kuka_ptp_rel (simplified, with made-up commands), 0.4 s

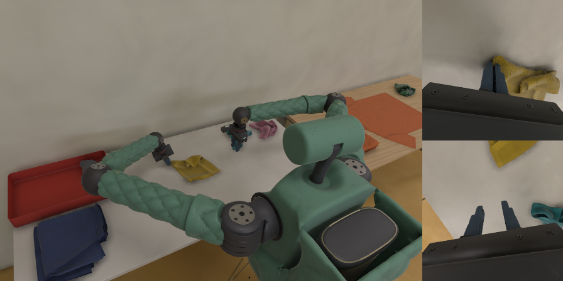R joints 92 46 -97 123 88 -85 -13, 629 -131 1002, 0 0 -100, 100 1 0, 35. L joints 84 42 -106 89 102 -57 36, 831 177 816, -3 -34 -94, -9 -94 34, 2. Torso joints 704. Base. Camera -257 600 1990, 64 -41 -65, -48 -88 9

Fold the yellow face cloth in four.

R: PTP_REL {A1 -0.61, A2 1.14, A3 0.46, A4 -0.16, A5 0.35, A6 1.42, A7 -1.34}
R: GRIP(37.8)
L: PTP_REL {A1 1.25, A2 -0.21, A3 -0.85, A4 0.68, A5 -0.07, A6 -0.68, A7 -0.94}
L: GRIP(1.5)
SET_torso({t1 1.5})
